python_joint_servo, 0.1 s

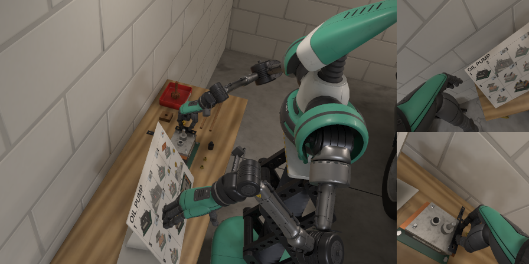R joints 29 42 -50 122 15 -88 66, 436 -140 107, 1 0 -100, 98 -18 1, 6, tips 15 32 124, 15 62 125, 6 45 63, -10 43 56, -22 41 51. L joints 2 57 41 118 66 -101 4, 373 465 342, 0 0 -100, -100 0 0, 96, tips 15 12 123, 21 -106 124, 4 -106 125, -13 -107 122, -28 -104 102. Torso joints 370. Base. Camera 390 1023 1132, 0 -74 -67, -99 -9 11
right.servo_j([0.509, 0.741, -0.867, 2.130, 0.259, -1.529, 1.154])
right.gripper.move(0.006)
right.move_thumb(0.015, 0.032, 0.124)
right.move_index(0.015, 0.062, 0.125)
right.move_middle(0.006, 0.045, 0.063)
right.move_ring(-0.010, 0.043, 0.056)
right.move_little(-0.022, 0.041, 0.051)
left.servo_j([0.029, 0.987, 0.717, 2.054, 1.155, -1.766, 0.068])
left.gripper.move(0.096)
left.move_thumb(0.015, 0.012, 0.123)
left.move_index(0.021, -0.106, 0.124)
left.move_middle(0.004, -0.106, 0.125)
left.move_ring(-0.013, -0.107, 0.122)
left.move_little(-0.028, -0.104, 0.102)
torso.move(0.370)
base.move(0.000, 0.000, 0.000)

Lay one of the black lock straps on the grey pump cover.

right.servo_j([0.507, 0.740, -0.869, 2.125, 0.255, -1.524, 1.155])
right.gripper.move(0.000)
right.move_thumb(0.016, 0.047, 0.120)
right.move_index(0.017, 0.049, 0.121)
right.move_ring(-0.010, 0.044, 0.056)
right.move_little(-0.021, 0.041, 0.051)
